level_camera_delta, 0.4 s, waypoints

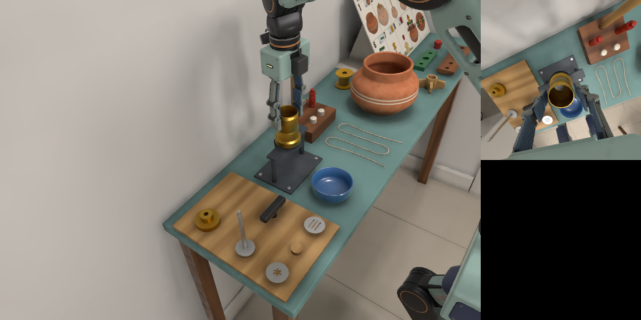R 56 543 741, 0 100 0, 74 0 67, 64. Base. Camera 724, -7 67 74, 99 11 0

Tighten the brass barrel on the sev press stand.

R500500500500403500500
